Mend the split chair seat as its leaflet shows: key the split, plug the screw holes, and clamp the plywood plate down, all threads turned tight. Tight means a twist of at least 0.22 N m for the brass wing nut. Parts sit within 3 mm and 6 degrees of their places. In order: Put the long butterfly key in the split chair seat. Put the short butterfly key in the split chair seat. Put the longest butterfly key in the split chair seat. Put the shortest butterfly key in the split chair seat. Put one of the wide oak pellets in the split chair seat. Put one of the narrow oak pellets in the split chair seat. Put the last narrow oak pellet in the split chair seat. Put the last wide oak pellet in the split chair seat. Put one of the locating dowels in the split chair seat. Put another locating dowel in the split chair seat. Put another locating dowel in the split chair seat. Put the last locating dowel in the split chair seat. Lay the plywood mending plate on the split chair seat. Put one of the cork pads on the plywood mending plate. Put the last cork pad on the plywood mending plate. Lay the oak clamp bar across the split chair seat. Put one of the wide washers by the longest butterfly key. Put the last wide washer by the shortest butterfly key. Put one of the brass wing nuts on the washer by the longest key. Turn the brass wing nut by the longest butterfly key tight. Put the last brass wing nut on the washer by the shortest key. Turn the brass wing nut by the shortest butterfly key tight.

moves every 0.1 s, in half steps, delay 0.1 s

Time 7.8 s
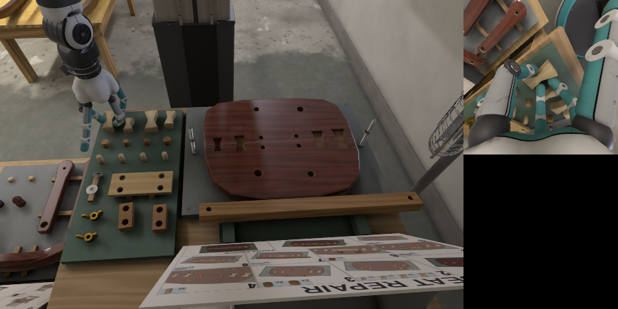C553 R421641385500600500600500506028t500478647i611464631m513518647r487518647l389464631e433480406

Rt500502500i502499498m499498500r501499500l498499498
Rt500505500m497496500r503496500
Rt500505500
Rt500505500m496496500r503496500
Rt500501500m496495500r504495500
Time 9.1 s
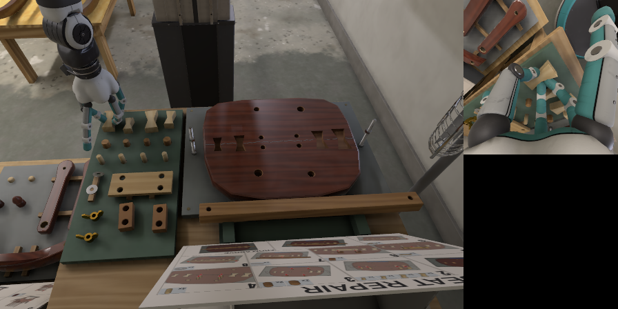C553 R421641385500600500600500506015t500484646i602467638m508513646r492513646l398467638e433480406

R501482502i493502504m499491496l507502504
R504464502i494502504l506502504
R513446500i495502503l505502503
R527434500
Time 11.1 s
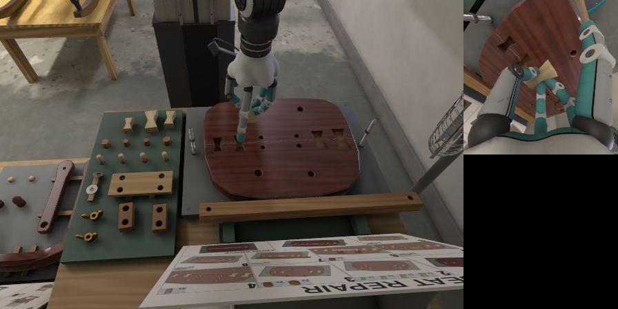C553 R517619371499600500600501506015t500483646i589471645m508512646r492512646l411471645e496464413

R623510481t500512494m502490497r498492497
R620514484
R608518485
R592524487
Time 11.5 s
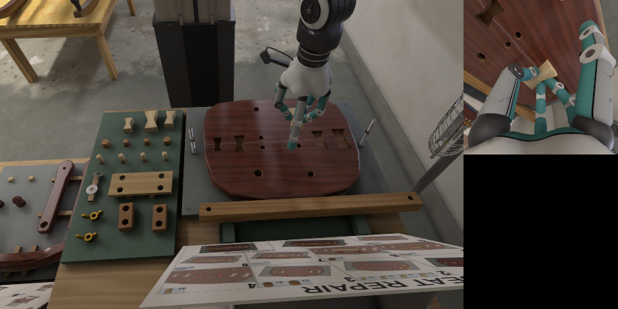C553 R544621368499600500600501506015t500483647i589471645m509512646r492512646l411471645e510472413

R570532491
R548534494
R526530498t500512493m503491496r497493497
R510524500
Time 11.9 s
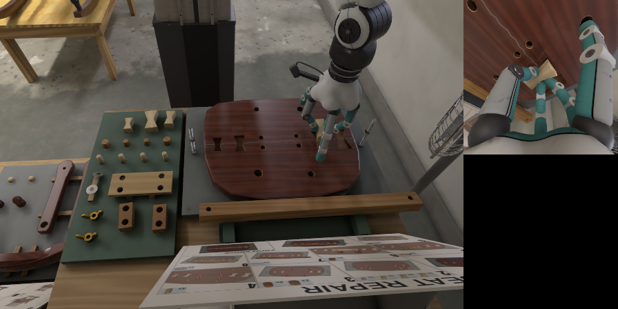C553 R558629365499600500600501506014t500483647i589471645m509512646r492512646l411471645e519482411

R501512502
R498502501
Rr496493498
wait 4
R496498501
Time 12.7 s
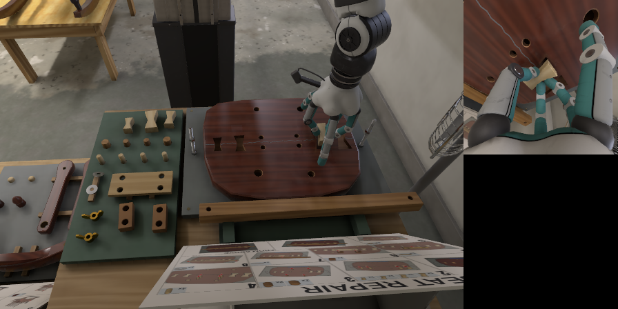C553 R559631365500600500600500506015t500483646i589471645m509512646r491512645l411471645e521485410

hold
R497496502
hold
hold
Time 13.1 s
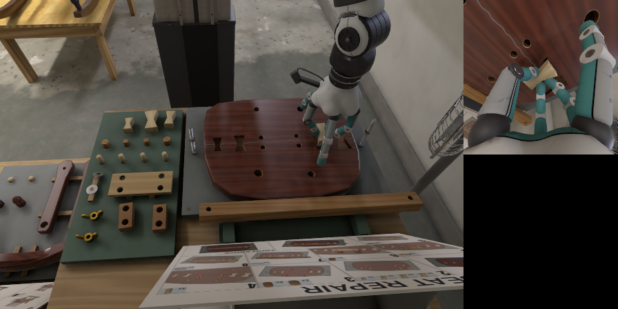C553 R559631365500600500600500506015t500483646i589471645m509512646r491512645l411471645e521485410

R498500501501500502500
R499506498502500506500
R499508498503500508500
R500508500t500513493m503491497r496493499
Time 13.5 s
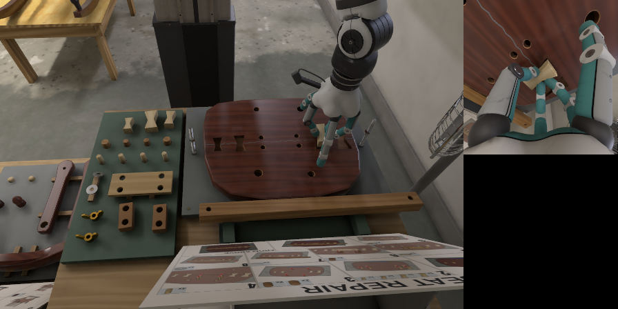C553 R559632365497600501600503506015t500483646i589471645m509512646r491512645l411471645e521486410

R498508501
R497510502
R497510502
R500510503
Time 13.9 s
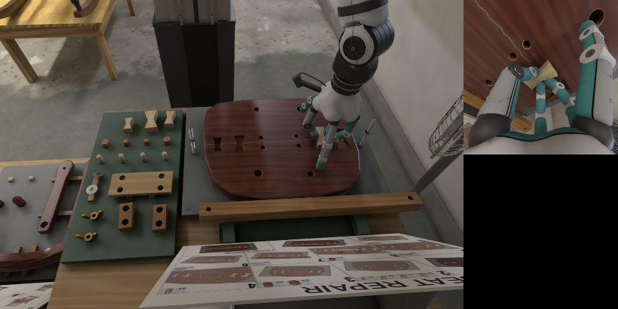C553 R559635365496600502600504506015t500483646i589471645m509512646r491512646l411471645e522489409

R500506503
R498498501
R497498502
hold
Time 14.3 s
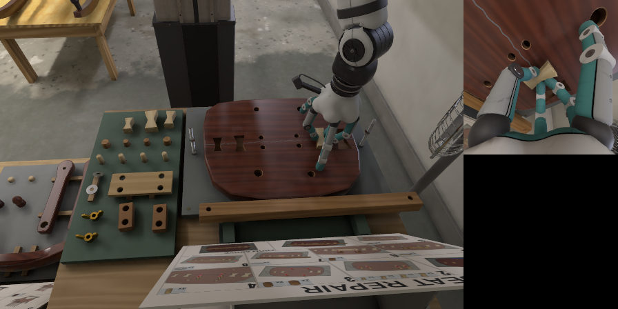C553 R559635365496600502600504506015t500483647i589471645m509512646r492512646l411471645e523490409

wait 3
Rm501493497r498495498
Rt500506497m501496499r498497499
Rt500499500m501500500r500499500
Rm501500500r499500500
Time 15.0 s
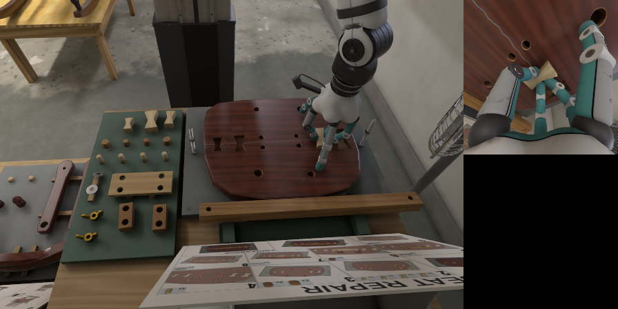C553 R559635365496600502600504506015t500483647i589471645m509512646r491512646l411471645e523489409

Rm501501500r499501500
Rt500500499m502501500
Rt500499499m502501500r498502500
Rt500497499m503502500r497503500
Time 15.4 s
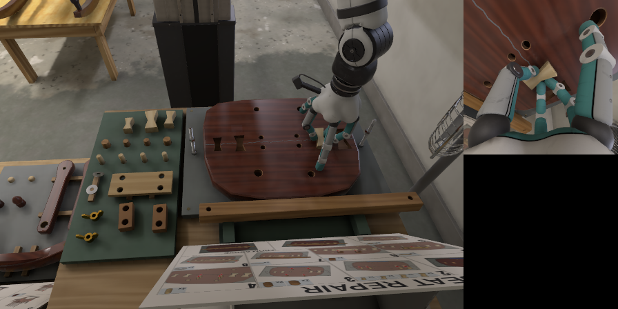C553 R559635365496600502600504506018t500481647i589471645m509513646r491513646l411471645e523489409

Rm503503500r497503501
Rt500499500m503503500r497502501
hold
R498488501m500500501r498502501
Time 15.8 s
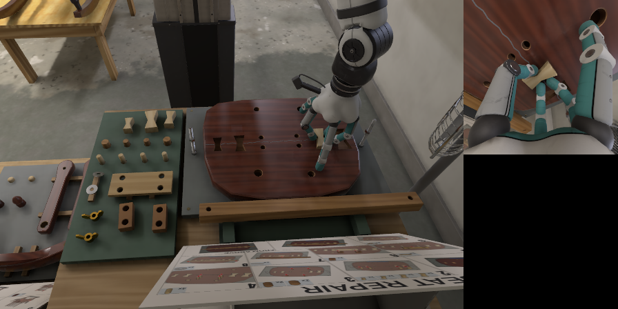C553 R559635365496600502600504506023t500478646i589471645m512516645r490515645l411471645e523489409

R498474501
R491454504i509497495l491497495
R476436508i513495492l487495492
R456432510i517494488m500501500l483494488
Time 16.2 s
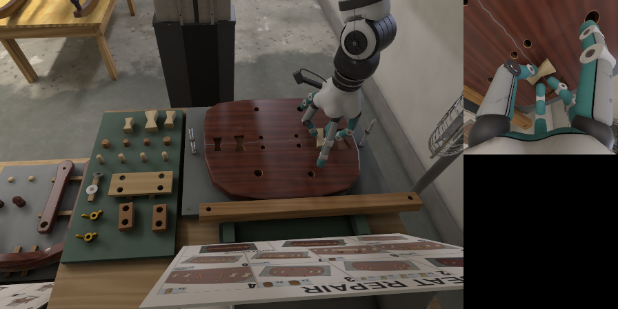C553 R558630365496600502600504506025t500479646i591471644m512516646r488516646l409471644e521485410

R435440516i512496491l488496491
R414452521i509497493l491497493
R396462524500500500500i505498496l495498496
R384472528499502498500i504499497l496499497
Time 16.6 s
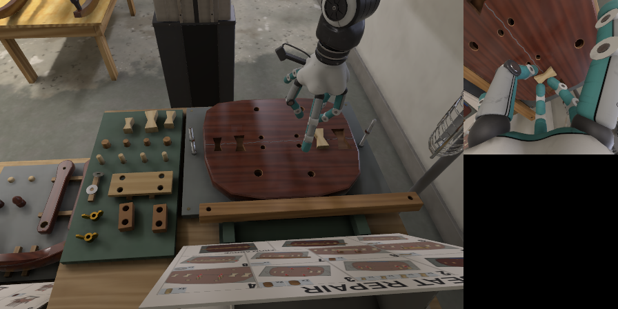C553 R545618368496600502600503506025t500479646i608465633m512517646r488516646l392465633e512472415

R381480531i503499498l497499498
R378486530500502500500
R378492530500502500500
R378498530500502500500
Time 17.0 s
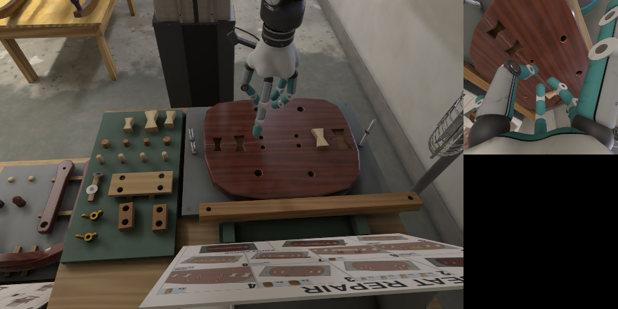C553 R520613374498600501600502505026t500479646i613463629m512517646r488516646l387463629e498462417

R378502530500502500500i501500499
R378506530500502500500l499500499
R378512530499502498500
R383522530
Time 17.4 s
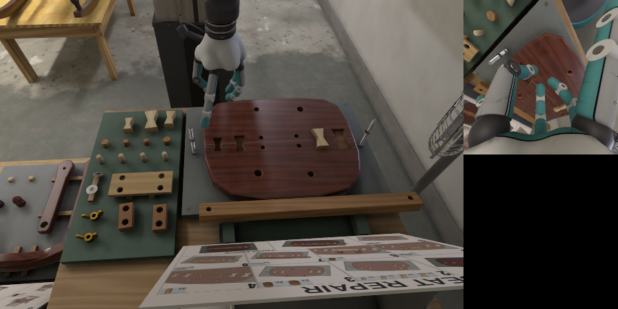C553 R494614380499600501600501504026t500479646i612464630m512517646r488516646l388464630e484457418

R389530528500502500500l498499498
R403540524
R418550521
R442556516
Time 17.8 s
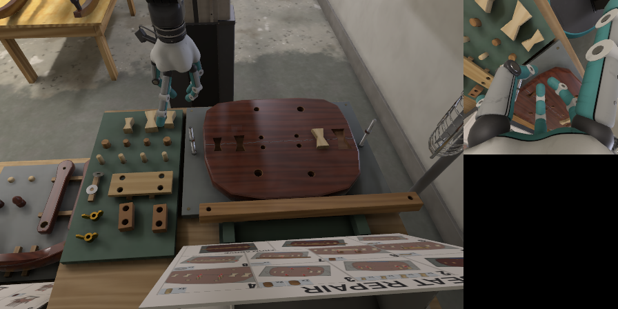C553 R470620385501600501600499502026t500479646i611464631m512517646r488516646l388463630e470460413

R464554509498502501500
R482546506
R492534503
R497518502
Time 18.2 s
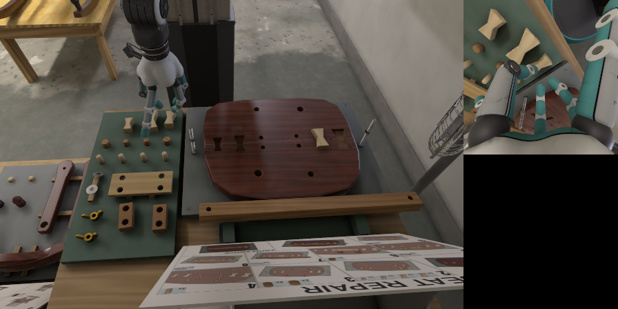C553 R461632387500600501600500501026t500479646i611464631m512517646r488516646l387463629e463469404

hold
R498500501
hold
hold
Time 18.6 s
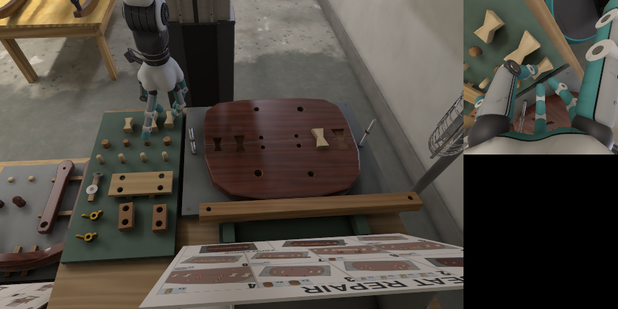C553 R461634387500600500600500501026t500479646i611464631m512517646r488516646l387463629e463471402

hold
R500508503
R501518504
R501524502
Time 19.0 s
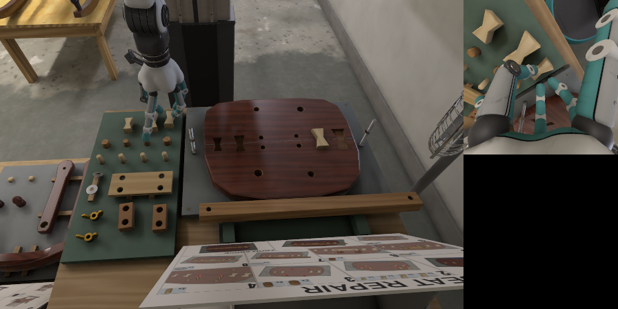C553 R461636388500600500600500501026t500479646i611464631m512517646r488516646l387463629e463472402

R500524500
R500520503
R500514503
R498506501
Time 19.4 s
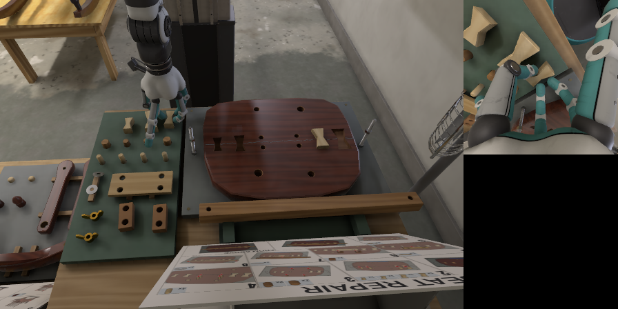C553 R461641388500600500600500501026t500479646i611464631m512517646r488516646l387463629e462477398

hold
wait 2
Rt500502500m498497500r502498500
Rt500504500m497496500r503497500
Rr503497500
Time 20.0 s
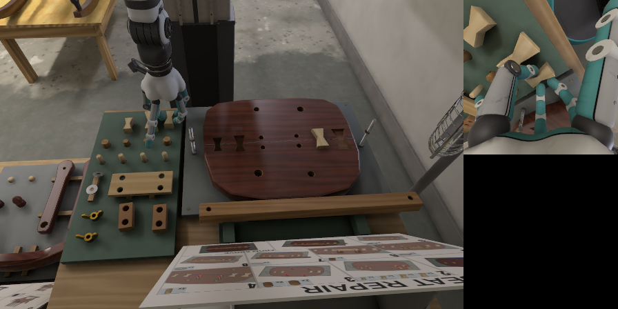C553 R461641388500600500600500501023t500480646i611464631m511516647r488516646l387463629e462477397

Rt500504500m497496500r503496500
Rt500504500m497496500r503496500
Rt500499500m497495500r503496500
Rt500502498i501499499m499497498r501498498l501500501
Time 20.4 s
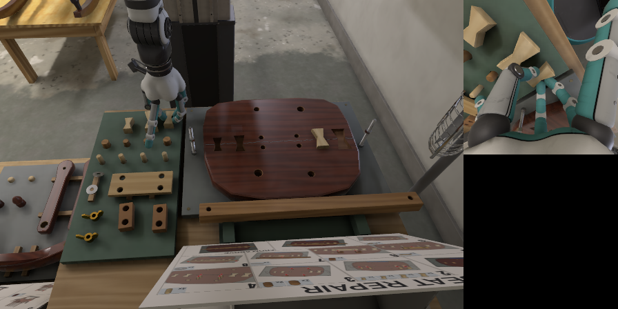C553 R461641388500600500600500501015t500483647i611464631m508512647r492512647l387463629e462477397

Rt500507496i499500501m498495496r502496496l503501503
Rt500512494i495501504m496494495r503494495l506502506
Ri493503506l508503507
Ri494502505m497493496l507503506
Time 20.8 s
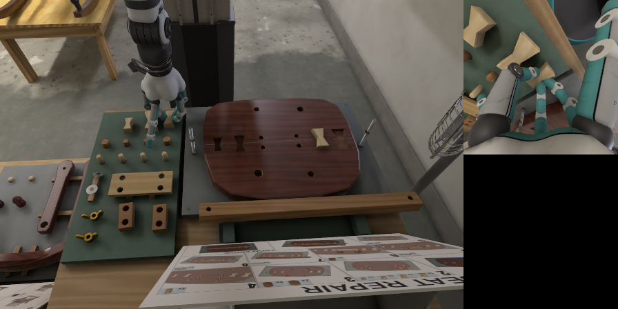C553 R461641388500600500600500501012t500484646i608465633m507511646r493511645l391464633e462477397

Ri494502505l506502505
Ri494502505m498493496r502493497l506502505
hold
R500490503
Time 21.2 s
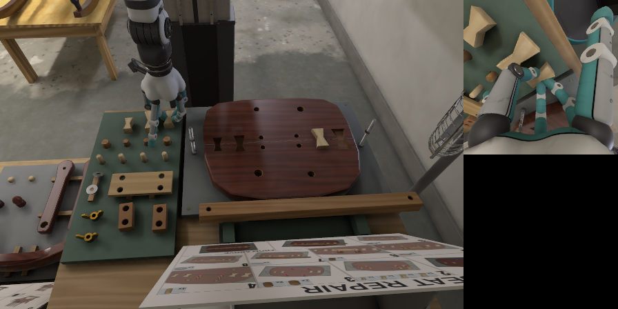C553 R461641388500600500600500501012t500484646i601467639m507511646r493511645l399467639e462477397

R500476503
R504454499
R511434494
R529426486m499492497
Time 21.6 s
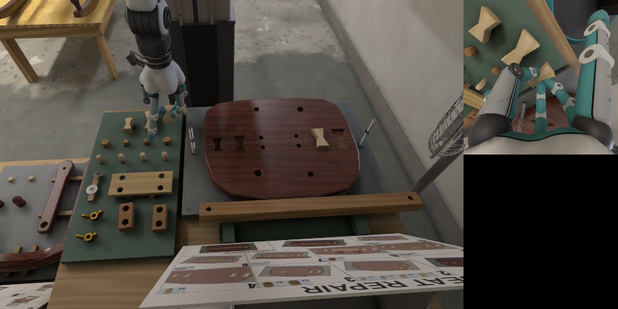C553 R462634387500600500600500501012t500484646i600468640m507511645r493511645l400468640e463473401

R554432472500498500500
R578448457500496500500
R595466447500496500500
R604482443502496499500
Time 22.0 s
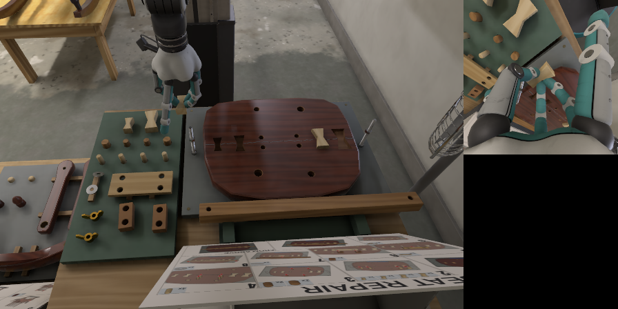C553 R475622380499600500600501503012t500484646i600468640m507511646r493511645l400468640e472462410

R609496442502496499500m499492496r501493497
R602508447499496498500
R590518453499496498500
R570528463
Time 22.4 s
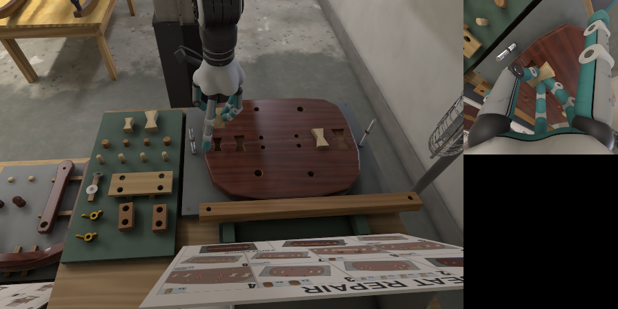C553 R498622368499600500600501506012t500484646i600468640m507511646r493511645l400468640e486465409

R550536473
R530536483
R512530493
R502520499m500492496r500493497
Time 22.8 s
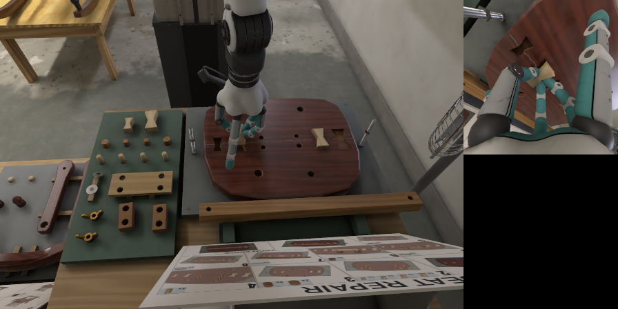C553 R509629362499600500600501507012t500484646i600468640m507511646r493511645l400468640e494474404

hold
hold
hold
R498500501501498502500
R500504500502500506500
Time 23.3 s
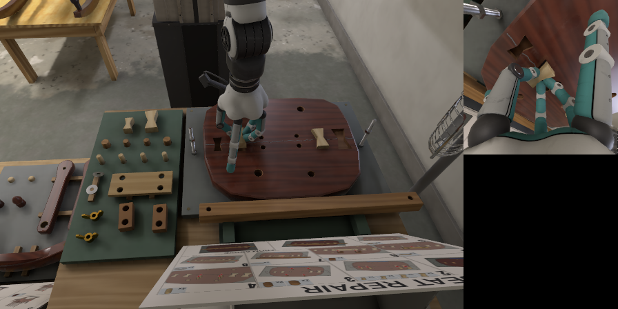C553 R509631362500600500600500507012t500484646i600468640m507511646r493511645l400468640e495476402

R500508500502500509500
R499510498
R497510500
R497510502t500511494m501492497r499493497
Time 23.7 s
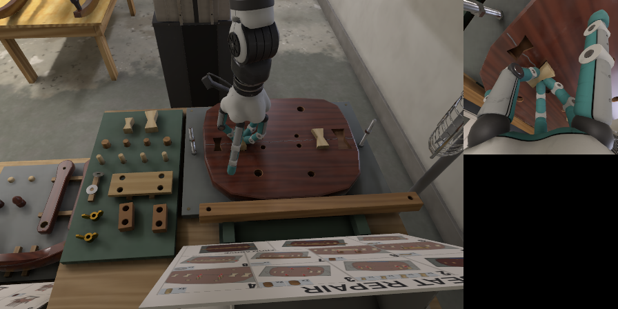C553 R509633362495600501600505507012t500484646i600468640m507511646r493511645l400468640e497478401

R498508501
R498508501
R498506501
R498498501
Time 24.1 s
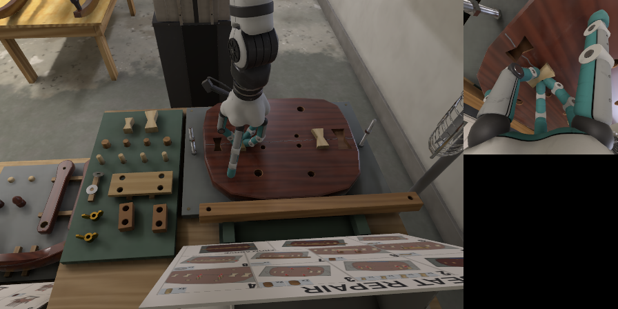C553 R509635362495600501600505507012t500484646i600468640m507510646r492510645l400468640e497480400

hold
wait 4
Rt500510494m500494497r500495498
Rt500505497m501496499r499497499
Rt500499500m501500500r499500500
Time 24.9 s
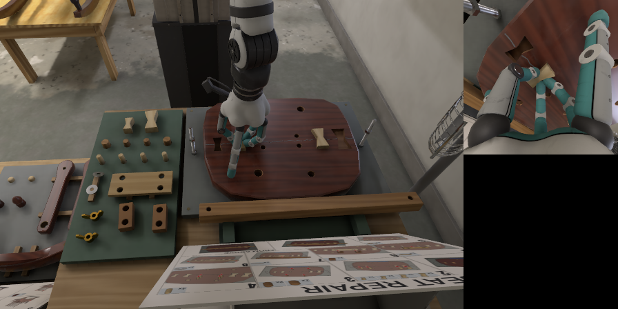C553 R509635362495600501600505507012t500484646i600468640m507511646r493511645l400468640e497480400

hold
Rm501501500r499501500
Rt500500499m501501500r499501500
Rt500499500m502502500r499502500
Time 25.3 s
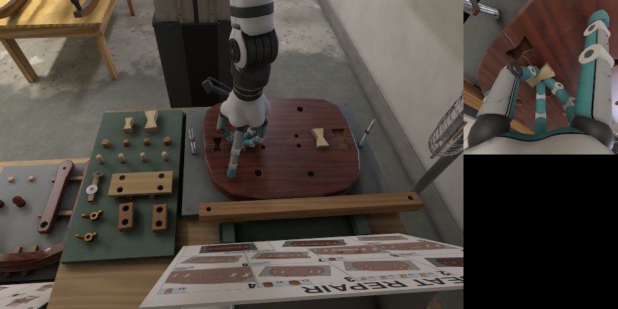C553 R509635361495600501600505507015t500482646i600468640m508511646r492512645l400468640e497480400

Rt500495500i502499499m505506500r496505500l498499499
Rt500494500i507498495m507508501r494507501l493498494
Rt500496500i509497493m505506501r496505501l494498495
Rt500499500r497504501
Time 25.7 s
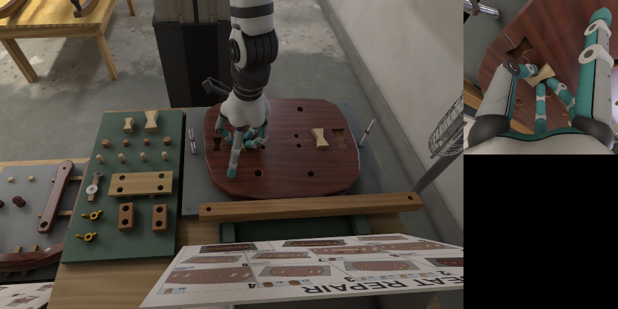C553 R509635361495600501600505507027t500477646i603467638m512517645r488516645l398467639e497480400

Ri504499497m502502501r498503501l489496491
Ri504499496
R497490502i504499496r498503502l492497493
R495474504i504498496m502502502
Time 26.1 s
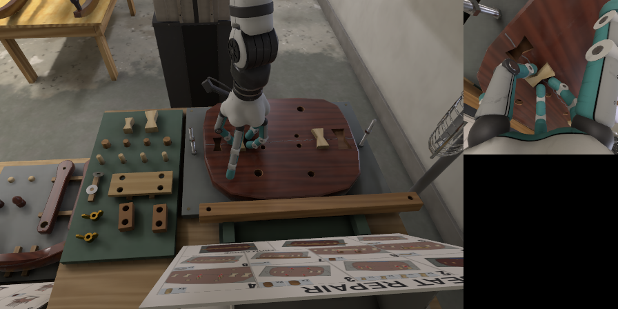C553 R509635362495600501600505507030t500476646i609465633m514519646r487518646l391464633e497480400

R480462510i503499497m500500501r500501501l497499497
R457458519r501499500
R427464532500498500500m499499499
R401474541499496498500l497499497
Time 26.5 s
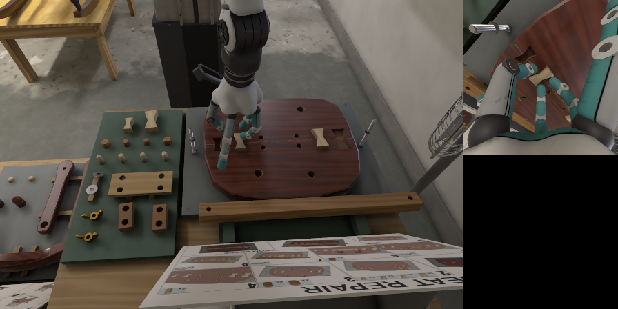C553 R503628364495600501600505507032t500476646i612464629m514519647r486520647l389464631e493473404

R388484548499494498500
R382490550500494497500
R381496551500492497500
R381502551499492498500
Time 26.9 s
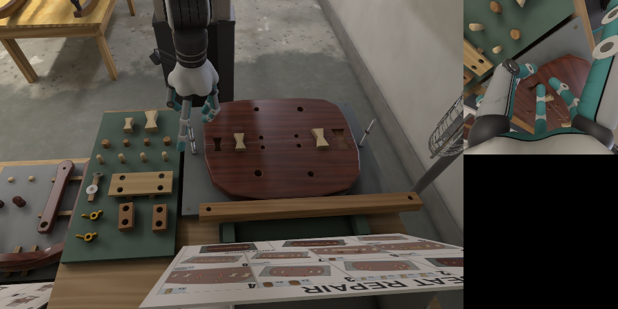C553 R478625374498600500599502512031t500476646i613464629m514519646r487519647l388463630e479466407

R390510546499494498500
R402516542499494498500
R419522535
R439530525500498500500
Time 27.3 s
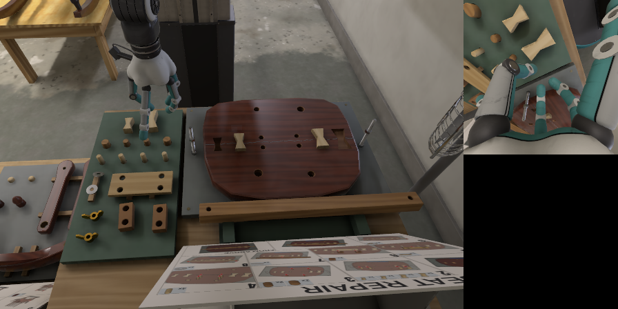C553 R456628383500600499599500517031t500476646i613464629m514519646r487519647l388463630e462465407

R462530516
R480528510
R492518506
hold
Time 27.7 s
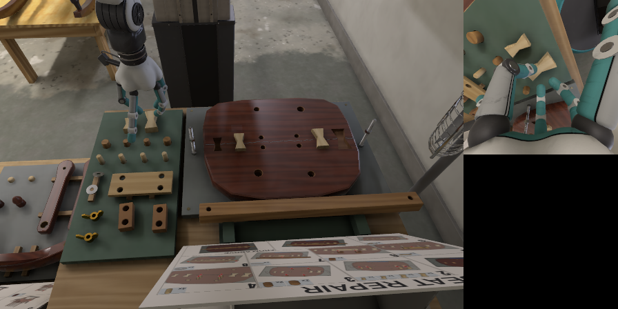C553 R449634386500600500598500517031t500476646i613464629m514519646r487519647l388463630e454471404

hold
hold
hold
hold
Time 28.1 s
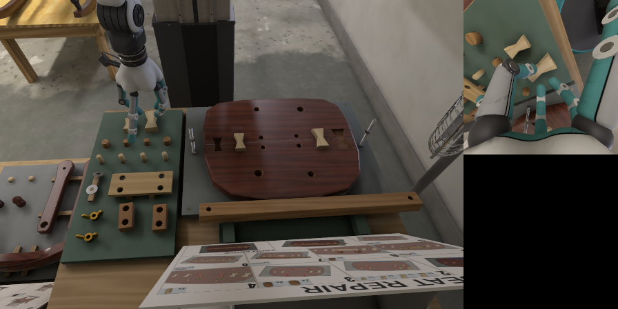C553 R449634386500600499599500517031t500476646i613464629m514519646r487519647l388463630e453471404

R500500500
hold
hold
R500500503
R501508502
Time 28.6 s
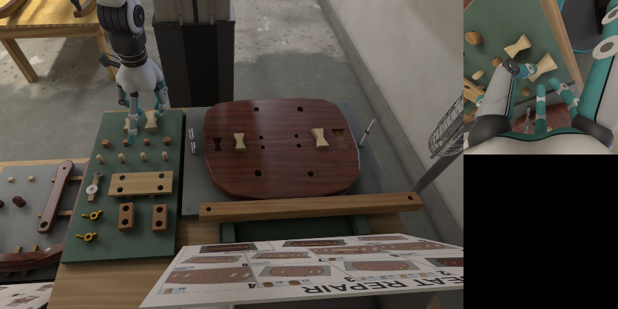C553 R449634386500600500599501517031t500476646i613464629m514519646r487519647l388463630e453472404

R501518502
R500524500502500499500
R498526501
R498520501
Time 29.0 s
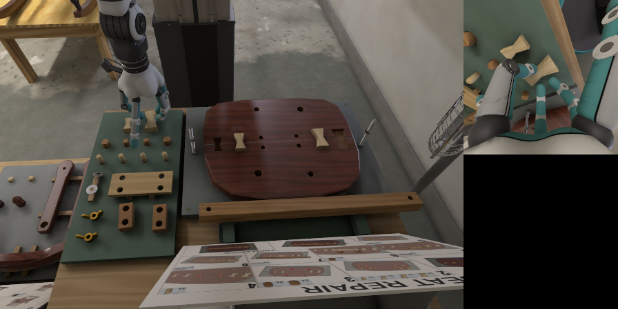C553 R449639386500600500599500517031t500476646i613464629m514519646r487519647l388463630e453475401

R500514503
hold
hold
hold
